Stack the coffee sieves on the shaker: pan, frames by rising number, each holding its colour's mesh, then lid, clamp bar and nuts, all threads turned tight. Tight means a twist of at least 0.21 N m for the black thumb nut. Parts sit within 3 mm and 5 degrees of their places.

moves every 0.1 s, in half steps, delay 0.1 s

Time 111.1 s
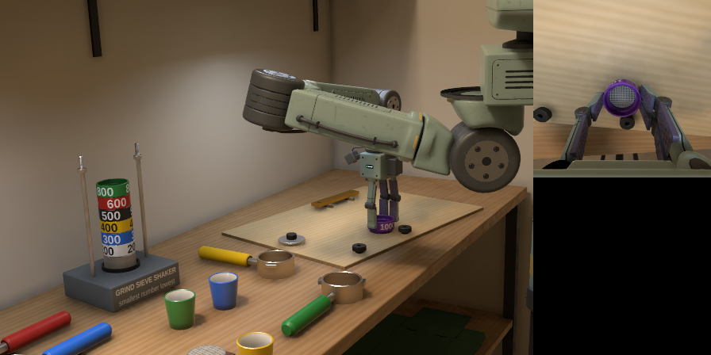C513 R560616641499600499565501576057e504540572

hold
R500500500500500500491
hold
hold
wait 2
R499484498
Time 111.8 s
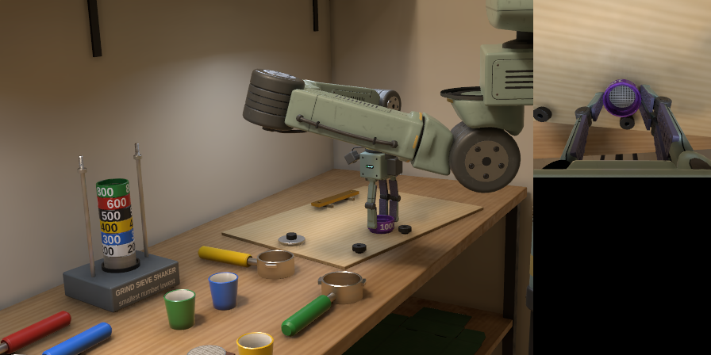C513 R560616641499600499564501577057e504540572

R494468494
R473450481
R449442465
R425440449
R412446439
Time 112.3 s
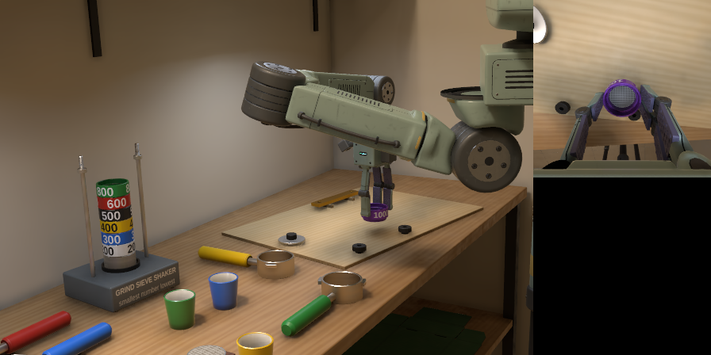C513 R554606637499600500564500577057e503536564

R404450434
R402454433
R403458435e513516401
R403458435e517516408
R400458434
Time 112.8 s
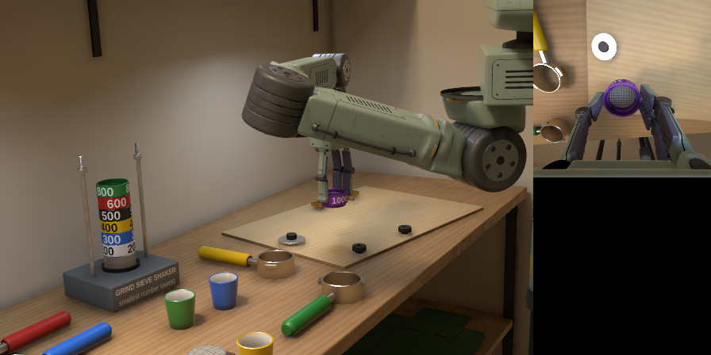C513 R530593620500600500564500577057e505536534

R403460435
R400460434
R399462432
R400464431e526494454
R398464431e532474460
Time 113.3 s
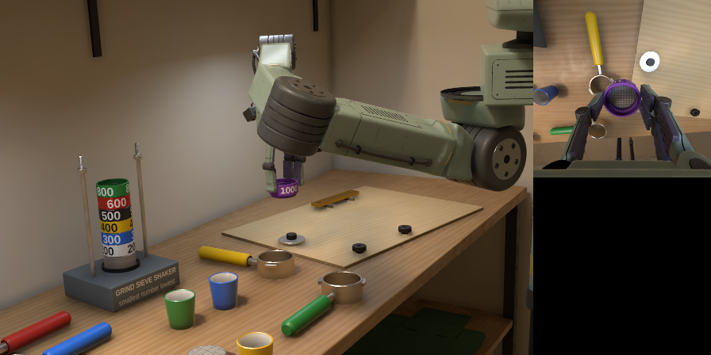C513 R504582603500600500564500577057e512539514

R399464432e528474469
R400466434
R400468434
R399468432
R398468431
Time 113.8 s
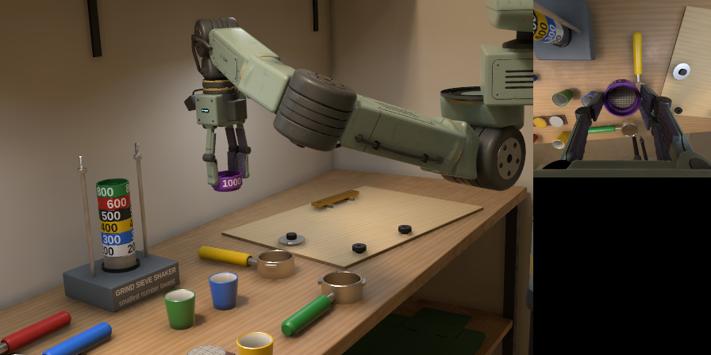C513 R477573584500600500564500577057e517535507

R398468435
R402472442
R409476454
R418482472
R426486489
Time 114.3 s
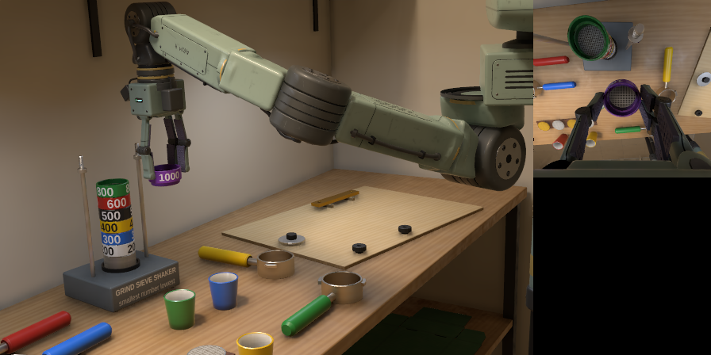C513 R452565568501600500564499577057e515534511

R434490507
R442494516
R450496525
R457498530
R467500531
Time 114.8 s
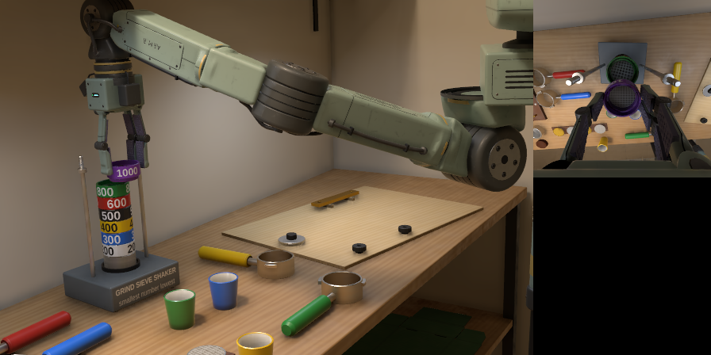C513 R435563568501600500564500577057e509533526

R475500524
R485500514
hold
hold
hold
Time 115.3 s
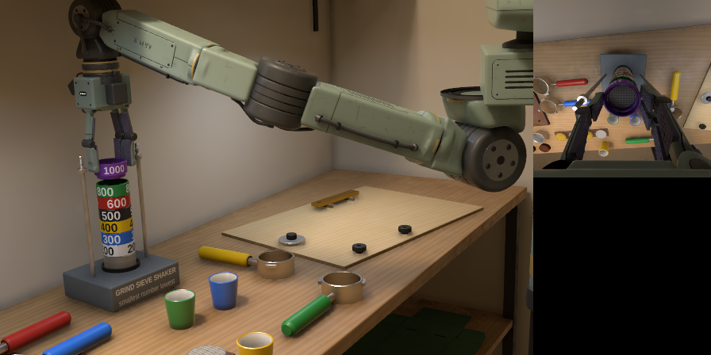C513 R430563573500600499564501577057e506532536

R501510502
R502520503
R501520502
R500514500
R500508500
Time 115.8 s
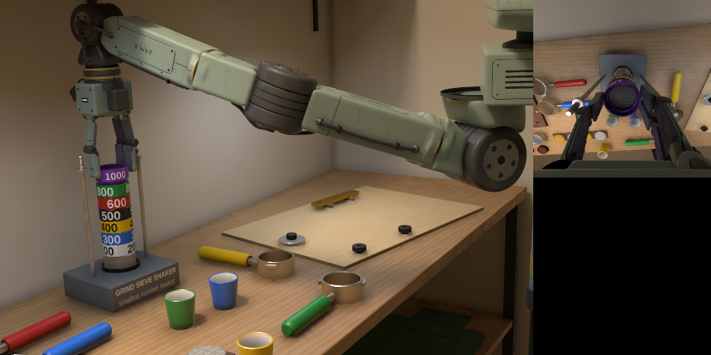C513 R430566573500600499564501577057e506534534

hold
hold
R500500500500500500510
R500500500500500500507
hold
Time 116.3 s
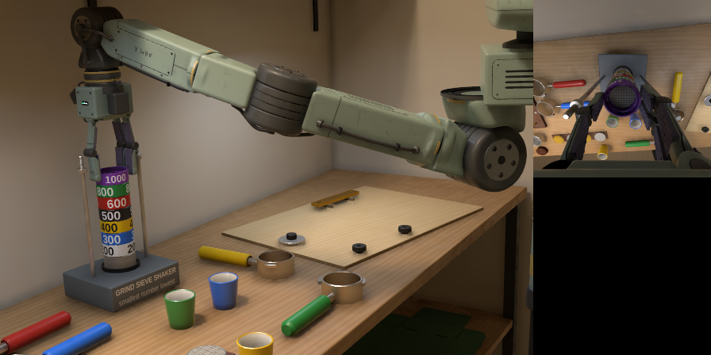C513 R430567573500600499564501577058e506534533

hold
hold
hold
hold
hold
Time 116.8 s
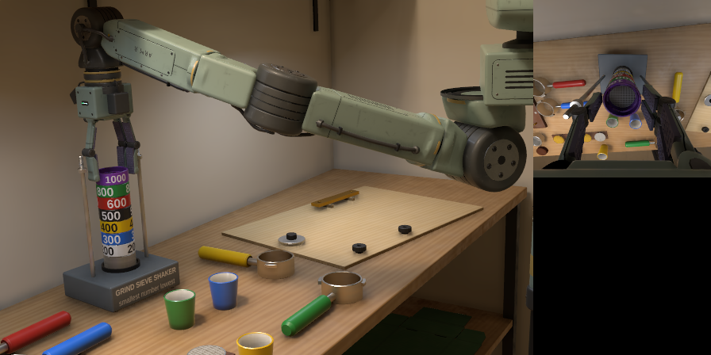C513 R430567573500600499564501577064e506534533

R506490494
R514482489
R525482480
R534492475
R541502475
R546508484
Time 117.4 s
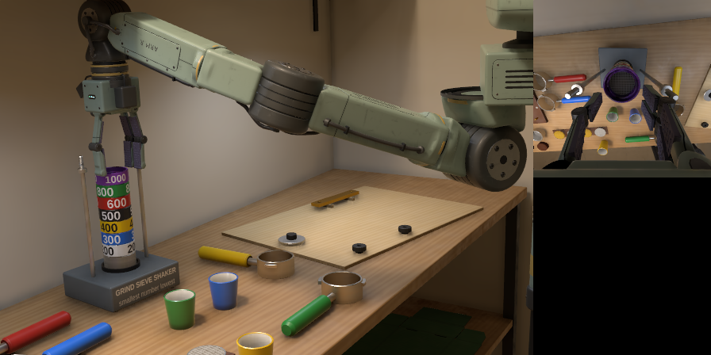C513 R435564570499600499564501577064e508533526

R551514500
R556522511
R559528525503500501500
R559532539504500502500
R565538554505500504500
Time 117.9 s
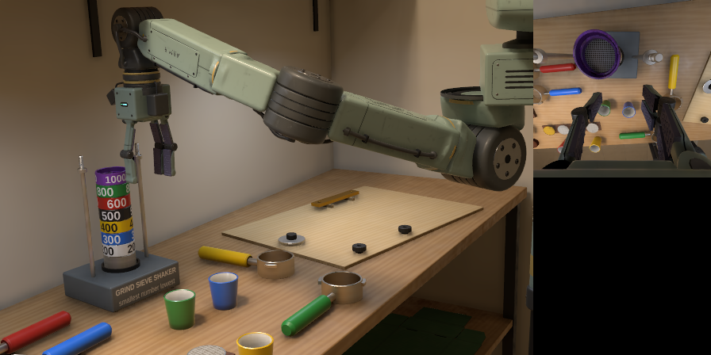C513 R449568570498600500564501577064e514535513

R570542565509500507470e505528474
R578548572511500510500
R580550575513500513500
R582552579515500514500
R582552579515500514500
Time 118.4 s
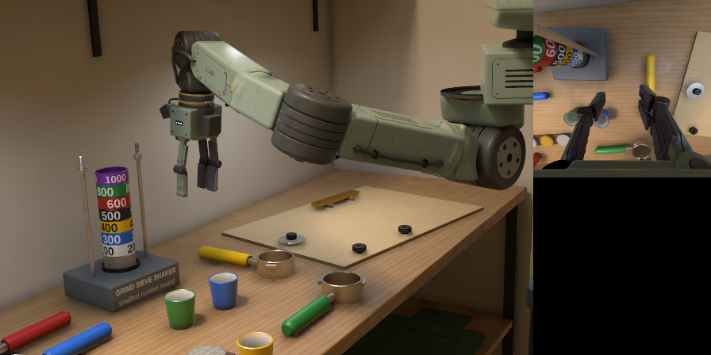C513 R468580587489599507564502577049e516541506

R581550577515500514500
R581550577514502515500
R582552579514502515500e483520518
R580550575515500514500e478520530
R578548572513500511500e473518540
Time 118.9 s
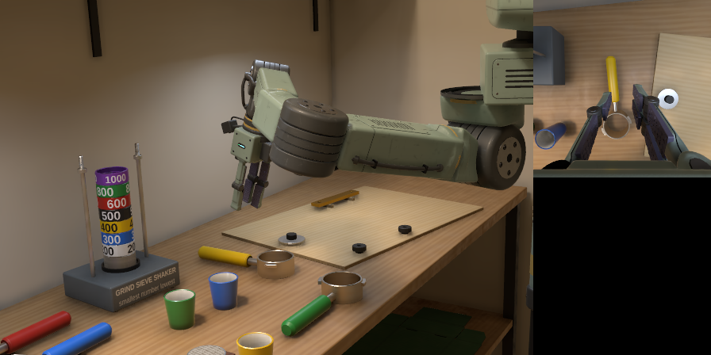C513 R490594608475595519564501577034e514546507

R574546570511502510500
R561538559508502509500
R548530546506500506500
R536520532504500502500
R524514521503500501500
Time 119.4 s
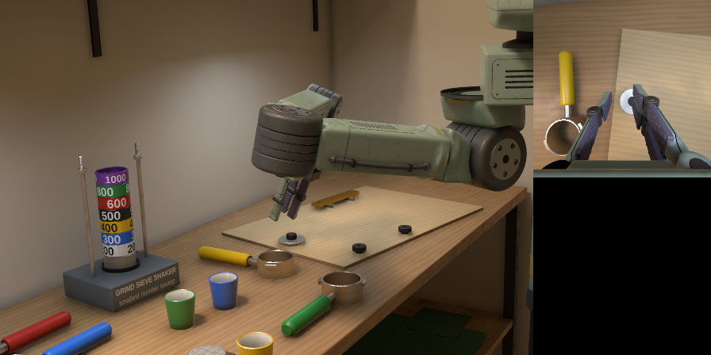C513 R507604624467590527564501577034e507548520

R511506510
R504502502
hold
hold
R500512500
R500524500500502500500
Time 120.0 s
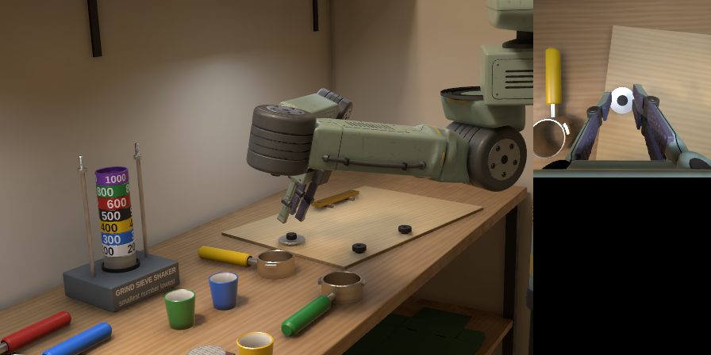C513 R510606627466590528564500577034e505548523

R500532500
R499532498
R500526500
R500518500
R502508499
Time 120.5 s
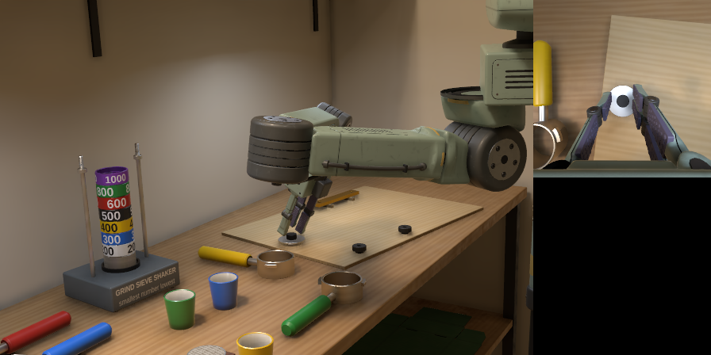C513 R510614627466590528565500576034e505552523

R502504499500500500479
R500500500
R500500500500498500500
hold
hold
